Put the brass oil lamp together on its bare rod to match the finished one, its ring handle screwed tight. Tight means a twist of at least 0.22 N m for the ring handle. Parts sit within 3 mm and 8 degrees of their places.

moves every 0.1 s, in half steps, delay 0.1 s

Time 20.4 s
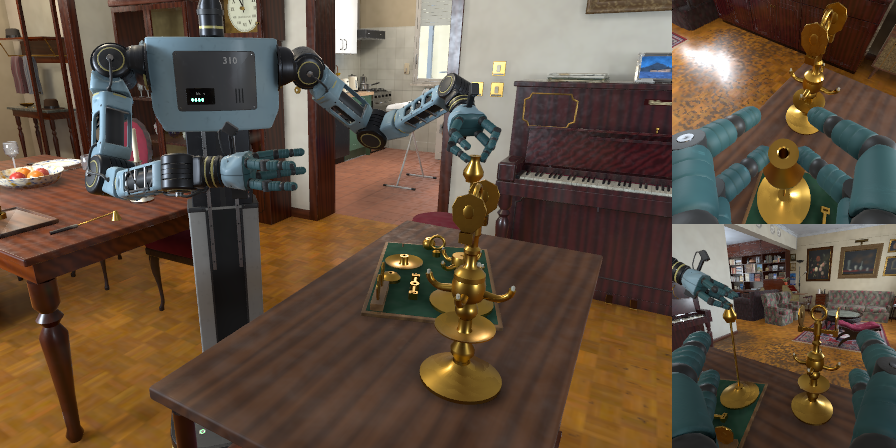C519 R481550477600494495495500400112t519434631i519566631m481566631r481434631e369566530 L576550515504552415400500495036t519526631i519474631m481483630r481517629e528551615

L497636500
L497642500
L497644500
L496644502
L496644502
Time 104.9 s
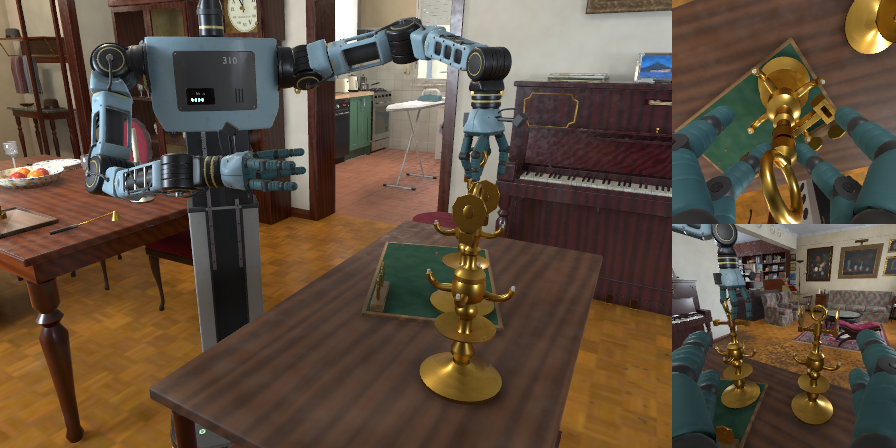C519 R481550477600494495495500400112t519434631i519566631m481566631r481434631e369566530 L579559512503600497424500435079t519548631i519452631m481483633r481516634e544490581

hold
hold
Lm500492500r500508500
Lm500486502r500513502
Lm500485502r500515502
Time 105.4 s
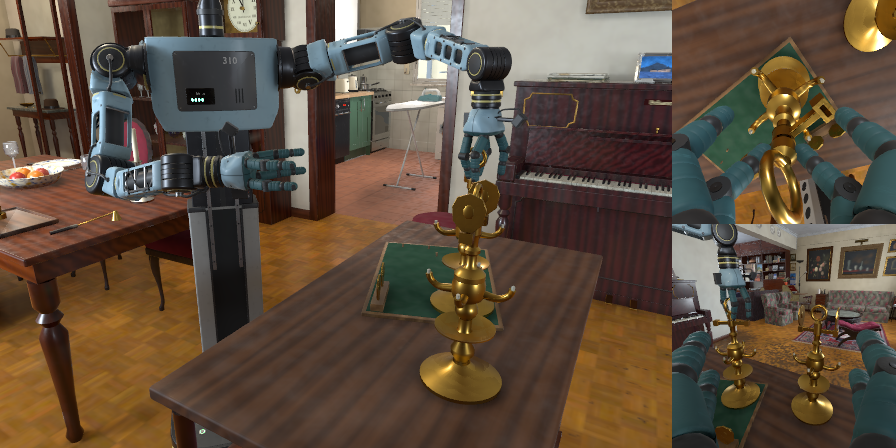C519 R481550477600494495495500400112t519434631i519566631m481566631r481434631e369566530 L579559512502600498423500436079t519548631i519452631m481480633r481518634e544490581

Lm500485501r500515501
Lm500485500r500511500
Lm500485500r500508499
Lm500485499r500507498
Lm500485498r500506498
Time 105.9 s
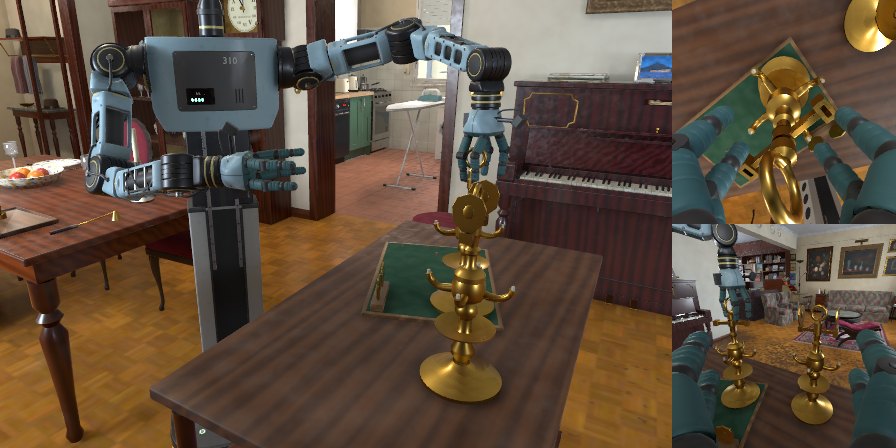C519 R481550477600494495495500400112t519434631i519566631m481566631r481434631e369566530 L579559512502600498424500436079t519548631i519452631m481458635r481536635e544490581

Lm500485497r500507498
Lm500485497r500508498
Lm500485496r500508498
Lm500486495
Lm500486494
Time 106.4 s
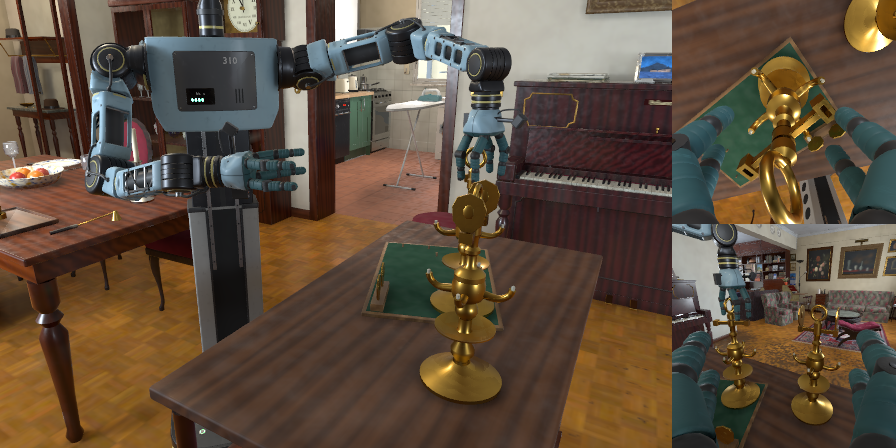C519 R481550477600494495495500400112t519434631i519566631m481566631r481434631e369566530 L579559512502600498424500436079t519548631i519452631m481437631r481546632e544490581

Lm500486493
Lm500488494
Lm500491495
Lm500493497
Lm500495497
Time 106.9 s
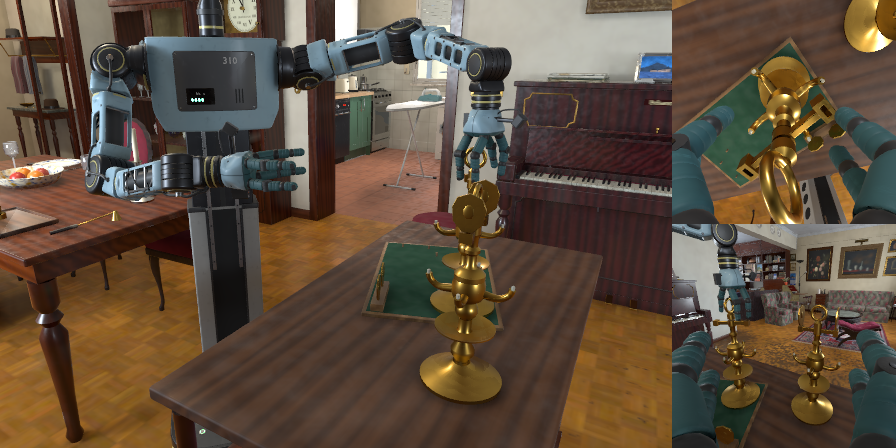C519 R481550477600494495495500400112t519434631i519566631m481566631r481434631e369566530 L579559512502600498424500436079t519548631i519452631m481421623r481548631e544490581

Lm500495498
Lm500495497
Lm500495497
Lm500495497
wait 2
L483484525506498505500
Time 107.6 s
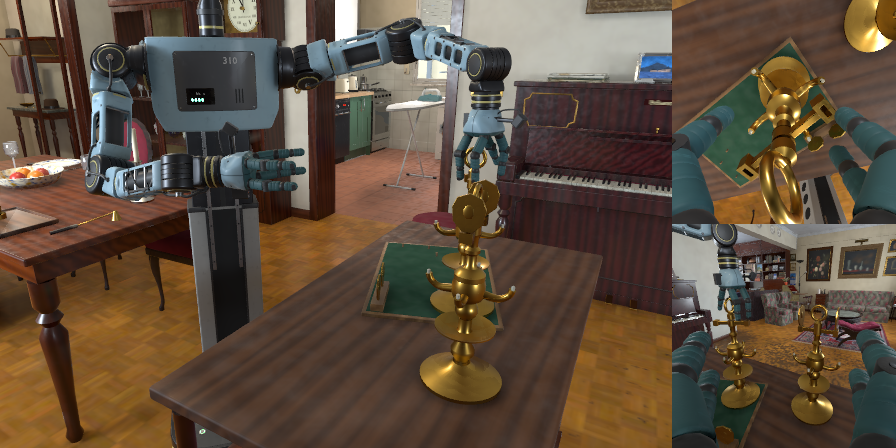C519 R481550477600494495495500400112t519434631i519566631m481566631r481434631e369566530 L579559512502600498424500435079t519548631i519452631m481411618r481548631e544490581

L468470541513498513500m500498498
L450458545518496516500
L440454532521496519500m500498498
L450458507521496519500
L471468482521496519500
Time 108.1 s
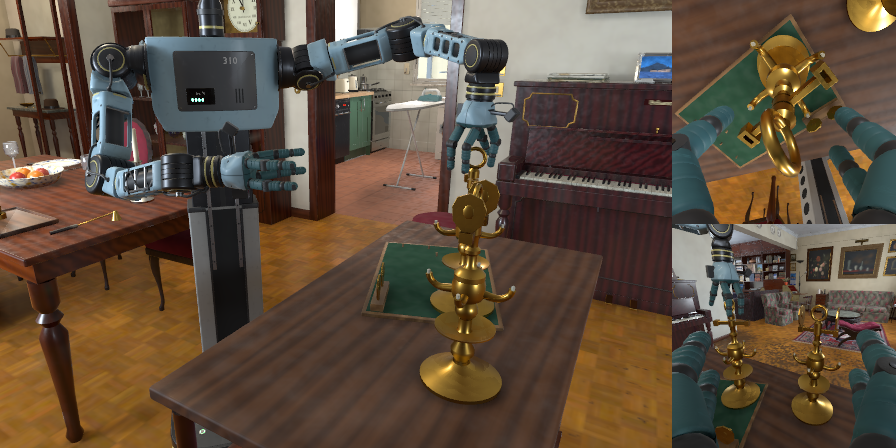C519 R481550477600494495495500400112t519434631i519566631m481566631r481434631e369566530 L574554517496600505425500434079t519548631i519452631m481409616r481548631e545489584

L489478459515496514500
L500488444508494509500
L493496440503494502500
L479498441500492500500
L462498454
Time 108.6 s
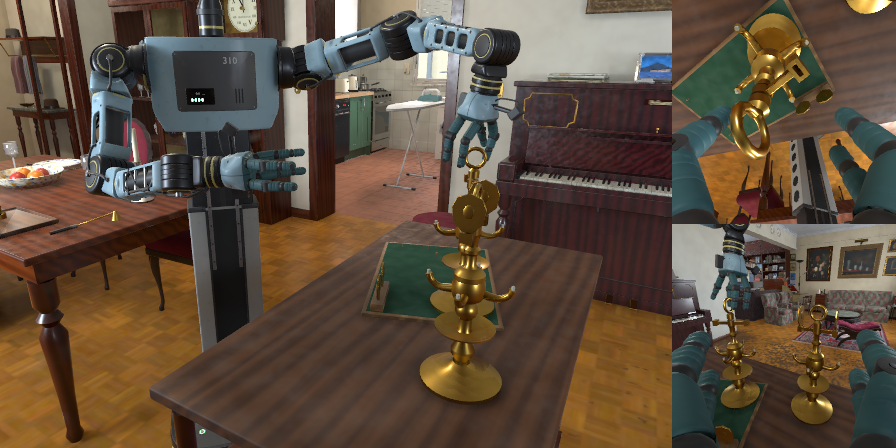C519 R481550477600494495495500400112t519434631i519566631m481566631r481434631e369566530 L571550510487598514427500431080t519548631i519452631m481408616r481548631e540488570

L449498468498492499500
L442498491500492500500
L443498512500492500500
L453496535500492500500
L468498548499492502500
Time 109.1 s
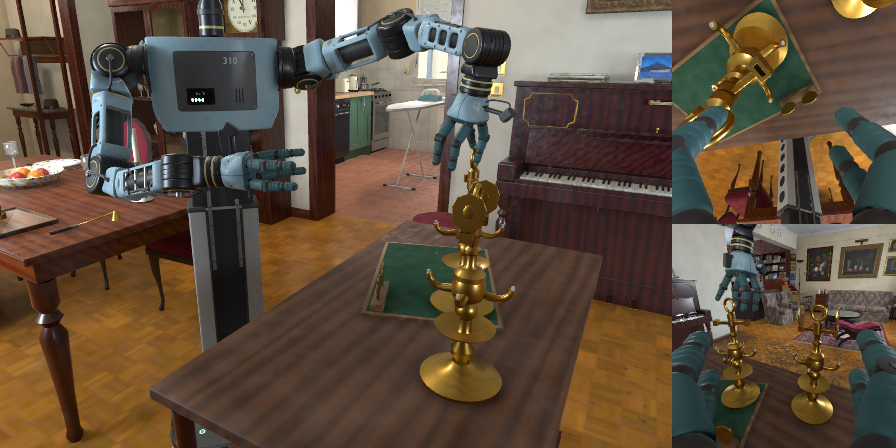C519 R481550477600494495495500400112t519434631i519566631m481566631r481434631e369566530 L563551505487598513431500428085t519548631i519447631m481408616r481548631e539486568

L489498557499492502500
L512498557499492502500
L536500545500492500500
L551500529502492501500
L558500504502492501500
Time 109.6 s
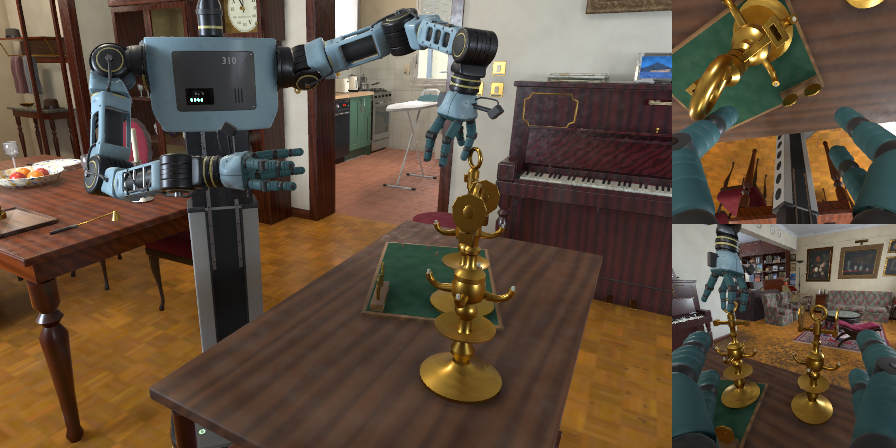C519 R481550477600494495495500400112t519434631i519566631m481566631r481434631e369566530 L561550514486598512434500425076t519548631i519456632m481408616r481548631e542486579

L556500480500492500500
L542500459501492498500
L524498445500492497500
L497498442500492497500
L475498443498494499500
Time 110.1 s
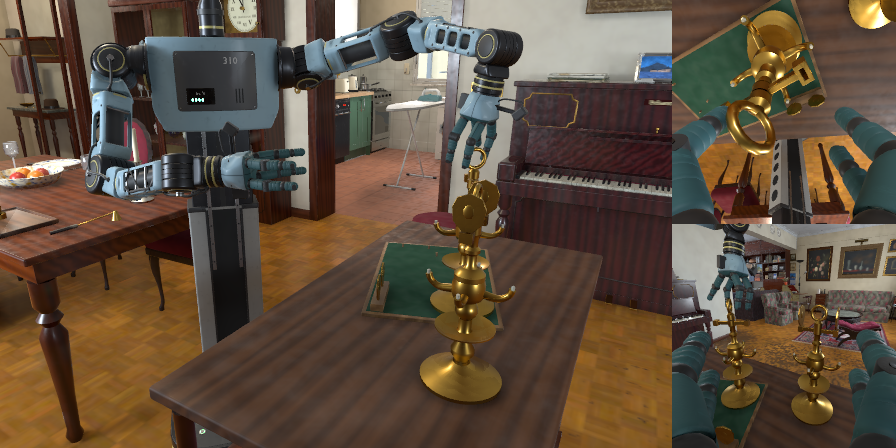C519 R481550477600494495495500400112t519434631i519566631m481566631r481434631e369566530 L572551510484598512439500421080t519548631i519451631m481408616r481548631e540488569

L456498459498494499500
L445498476498494499500
L443498499498492499500
L446498521500492500500
L460498540500492500500
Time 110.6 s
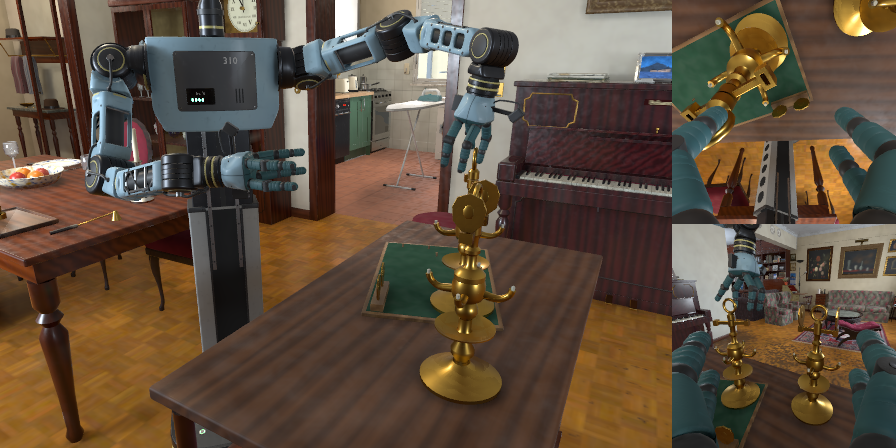C519 R481550477600494495495500400112t519434631i519566631m481566631r481434631e369566530 L565551503485598511443500418085t519548631i519447631m481408616r481548631e538488565

L474498553499492502500
L499498557499492502500
L520498556499492502500
L542500540502492501500
L556500523502492501500
